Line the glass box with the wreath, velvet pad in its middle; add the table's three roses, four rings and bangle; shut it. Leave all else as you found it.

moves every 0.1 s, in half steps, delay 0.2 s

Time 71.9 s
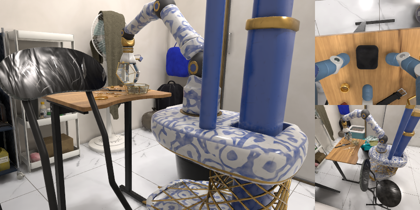C512 R458537582500600500523500403062t500461647i534520647m466519647e505451520

R500512500
R500504500
hold
Rt500503500i497498500m502499500
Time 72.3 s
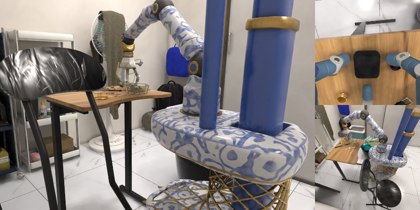C512 R458541582500600500522500402062t500461647i534520647m466519647e505452520

Rt500508500i493496500m507496500
Rt500512500i490494500m510494500
Rt500512500i489494500m510494500
Rt500505500i495497500m505497500
Rt500502498i496497497m502499498
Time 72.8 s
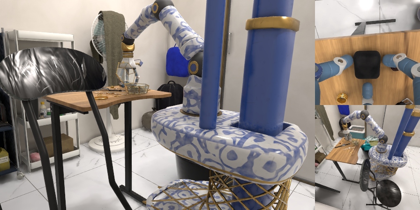C512 R458541582500600500522500402045t500470647i527516647m474515647e505452520

Rt500503497i494494496m503498497
Ri495495497
Rt500508498i494494498m505497499
Rm504498500
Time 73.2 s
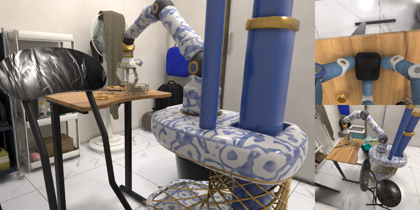C512 R458541582500600500522500402039t500471646i524515646m478512645e505452520

hold
R502496500
R504480498500502500500
R512464494500508502500
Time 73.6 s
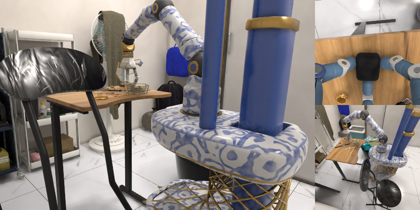C512 R458541582500600500522500402037t500473646i524515646m479513645e505452520

R536454483502526504500t500505499i495494498m504497498
R559458473502546506500
R575468464502564508500
R581482462502576508500
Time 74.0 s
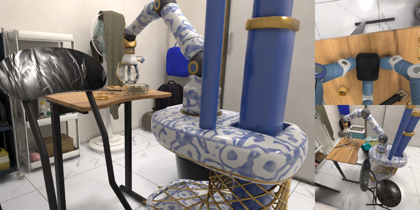C512 R463534579498600501510501400036t500473646i524514646m479512645e511444514

R579490460500580510500
R573492462498580510500
R567492463496580512500
R559490457496580512500
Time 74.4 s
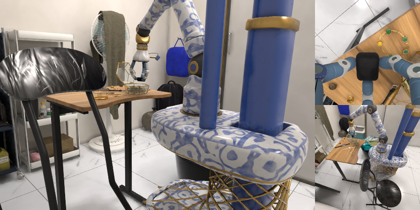C512 R479530572492600505457501410036t500473646i524513646m480512645e521434502

R537488445496580512500i495496499m503496498
R509488434494580514500
R479488430492580516500
R457488437490576516500
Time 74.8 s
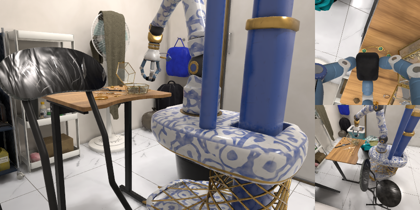C512 R489528562486599510414493449036t500473646i524513646m479512645e530428489

R445490441490570514500
R445492443490560512500
R451492449492548512500
R461492459494534508500
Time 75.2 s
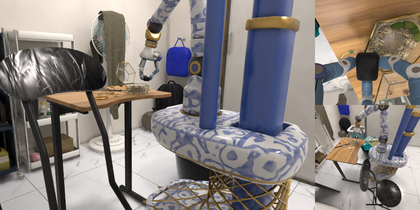C512 R480526549481597513402480500036t500473647i523513646m479511645e534427481

R477494476496518506500
R492498492
Ri497497499m502497499
Rt500504499i498498500m501498500
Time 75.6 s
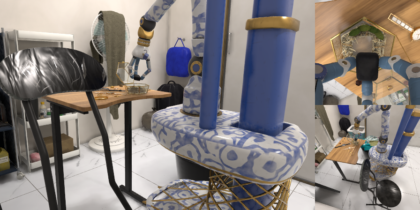C512 R473525541478597514405476520036t500473647i523513646m479511645e536426479

R500502500
R500516502i498498499m502498499
R498530504500498500500
R498538506
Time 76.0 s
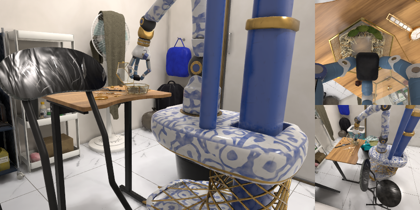C512 R473525541478597514405475520037t500473647i524514647m478512645e535426480

R500536504500498500500
R500528502
R500520500
R502512494
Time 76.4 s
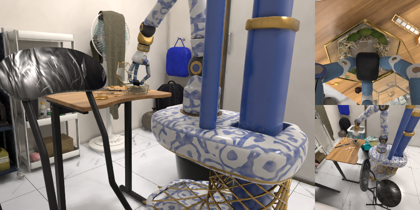C512 R473533542478597513405476519037t500473647i524514647m479512645e531427483

R504506492
R504500492498500498500
R502502496492500496500
R498504504484498494500
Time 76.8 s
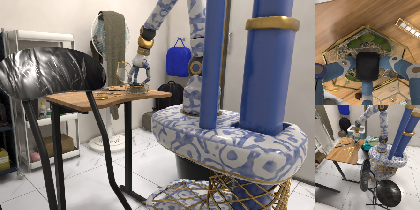C512 R473535541478597513405476519037t500473647i524514647m479512645e531427483

R496504510476498493500
R500504512476498495500
R504502508482498494500
R508502506
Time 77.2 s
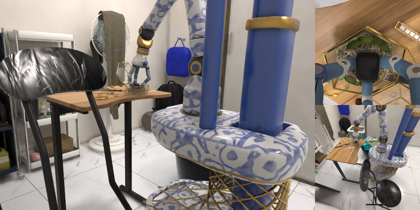C512 R473536542482598500404483521037t500473647i524514647m479512645e526429489

R506502504500500494500
R502504500504500486500i498496499m503498499
R494504498506500480500
R492506498508500480500
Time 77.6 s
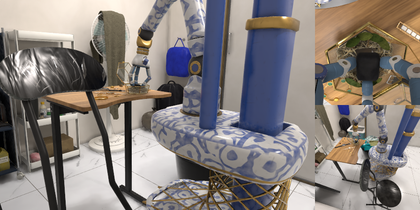C512 R475536543487599496403488521037t500473646i524515647m479512645e524430491

R494506498506500484500t500503499i498497499m501498500
R496504498504500490500t500502499i499500500m500499500
Rt500500499i500501500m499501500
Rt500499500i501502501m498502501
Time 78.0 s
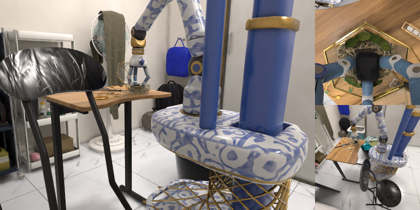C512 R474537542499600500402499521037t500472647i524513646m479512645e520431491

Rt500499500i502502501
Rt500498500i503503501m497502500
Rt500494500i507504501m495503500
Rt500493500i507504501m495503501
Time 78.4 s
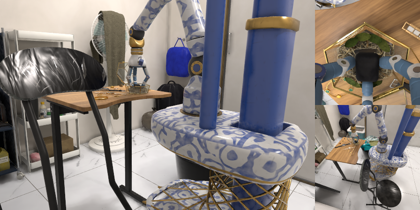C512 R474537542500600500402500521039t500471647i524514646m478513646e520431491

Rt500493500i507504501m495502501
Ri507504501m497502501
Rm497502501
Rt500501500i503501501
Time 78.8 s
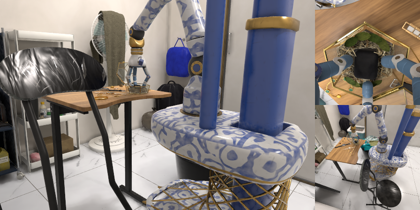C512 R474537542500600500402500521051t500464646i529517646m473516646e520431491

Rt500503500i497498500m502499500
Rt500506499i492495499m505496499
Ri492495498
Rt500499501i501500501m496502501
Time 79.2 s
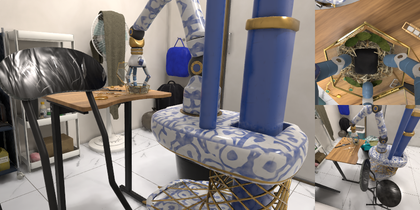C512 R474537542500600500402500521051t500465646i530518646m473516646e520431491

R500500498
R500484496m492505502
R500470494t500502500i499500501m500500501
R502468494t500509500i492496500m509495500
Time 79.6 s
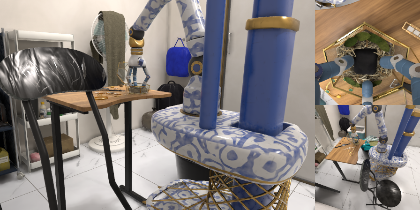C512 R474537542500600500402500521049t500467647i528516646m472516646e520431490

R500478496t500513500i489494500m511494500
R500490498t500512500i489493500m511494500
Rt500505498i494496497m506496497
Rt500515493i481489490m519489490
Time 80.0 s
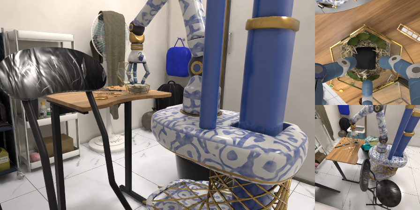C512 R474531541500600500402500521032t500477647i521512647m479512647e523430488

R500502500t500504500i497498500m504498500
Rt500500502m499501503
R500504500t500497502i503502502m497502502
R500512498t500511495i486492492m513492492
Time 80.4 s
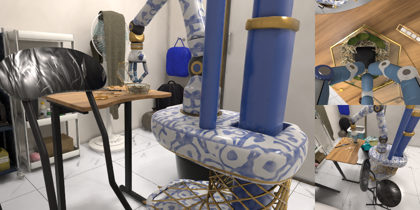C512 R474531541500600500402500521008t500487644i510505644m490506644e522430488

R500520500t500502499i497498499m503498499
R500522500t500506497i492495496m508495496
R502520500t500494503i507505504m494504504
R500516500t500495503
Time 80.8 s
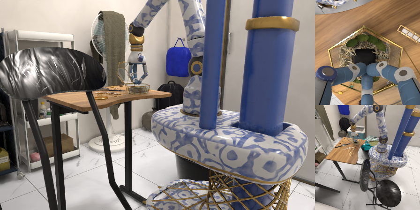C512 R474534541500600500402500521002t500489644i507503643m492504643e521430489

R500512500
R500508500
Rt500498501i502501501m498502501
Ri502501501
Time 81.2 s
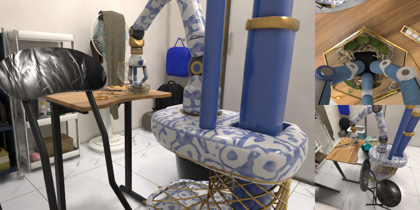C512 R474537541500600500402500521012t500486646i512507646m488507646e520431490

Rm498502501
Rt500498501i502501501
Ri503501502m498502502
Rt500497502m497502502
R500498500
R502484498i503501501
R502468498
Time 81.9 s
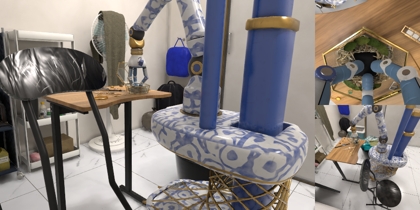C512 R474537541500600500402500521014t500484647i513507647m487508647e520431490

R506452494t500501499i500500499m500499499
R510446492i498500499m501499499
R512450490
R512460490
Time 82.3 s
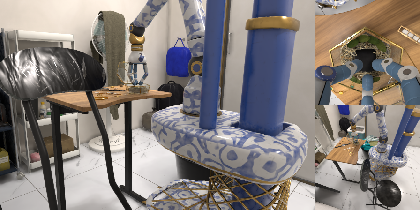C512 R475530540500600500402500521017t500484647i515508647m485508647e525429487

R508476494
hold
hold
hold
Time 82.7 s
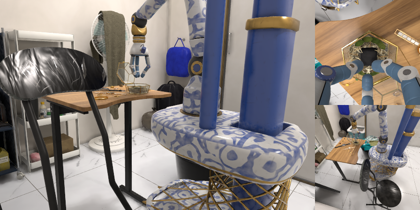C512 R477523538500600500402500521016t500484647i514508647m486508647e528428484

R504506484510498504500t500497500i503501500m498501500
R507512468520496508500t500496500i504502500m497502500
R513516456532496511500
R513518454538498511500
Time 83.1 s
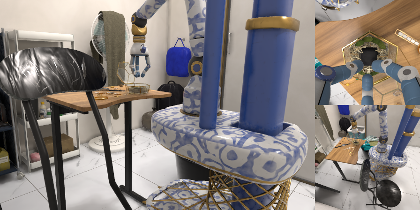C512 R477524537498600505402497520018t500483647i515509647m485509647e533427480

R513516454534496511500
R509512462526496509500
R506508480514498506500
hold
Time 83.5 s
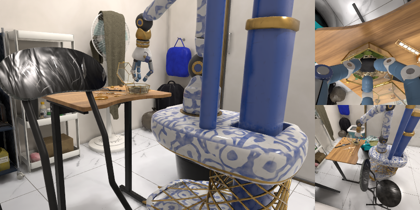C512 R480527528490595528402485515024t500480647i517510647m483510647e545426471

hold
hold
R498514500
R498528502500502500500
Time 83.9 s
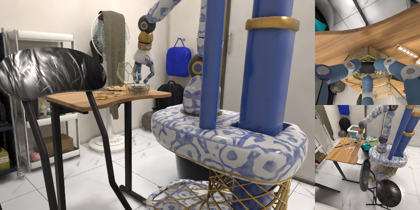C512 R480528526488594532403482514024t500480647i517510647m483510647e546426470

R496534502
R498532502
R500526500
R500520500
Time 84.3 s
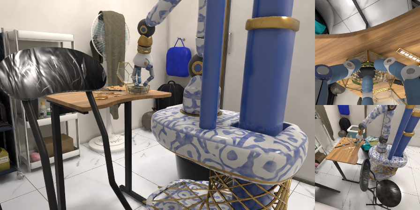C512 R479533527488594532403483515024t500480647i517510647m483510647e542426472

R500510500
hold
hold
Rt500503500i498498500m503498500
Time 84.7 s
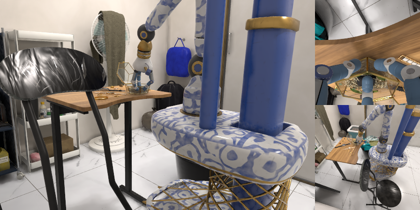C512 R479537527488594532403482515024t500480647i517510647m483510647e540426473

Rt500505500i496497500m505497500
Rt500505500i496497500
Rt500505500i495498500m505497500
Rt500505500i495498500m505497500
Rt500505500i495498500m505497500
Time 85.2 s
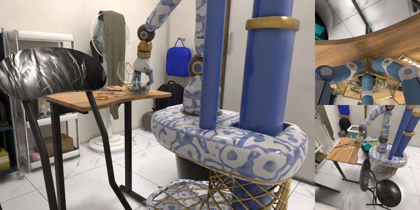C512 R479537527488594532403482515014t500485647i514508647m487508647e540426473

R500500500t500500499i495497500m505497500
Rt500499499i500499499m505497499
Rt500505498i495497497m505497497
Rt500511496i488494493m511494493
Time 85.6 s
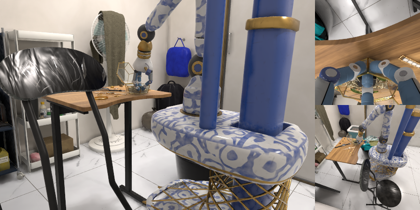C512 R479537527488594532403482515005t500488647i510506648m492504647e540426473

Rt500513494i485492491m513493490
Rt500513493i484491489m516491488
Rt500514492i482490487m518489486
Ri483490488m518489487
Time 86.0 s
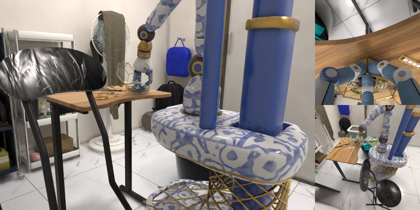C512 R479537527488594532403483515001t500491646i508505646m494504646e540426473

hold
Ri483491489
R506500498500496500500
R510500496500492500500
R516500494500488500500
R518498492500486500500
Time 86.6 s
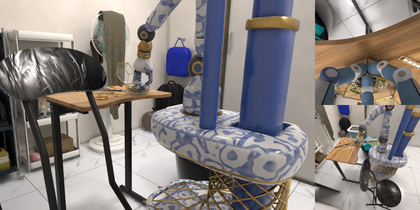C512 R480537527488594532402483513000t500491646i508504645m494504646e541426473

R520498492500484500500
R520500494500486500500
R516500494500490500500
R510498496500494500500t500510495i487494492m514492491
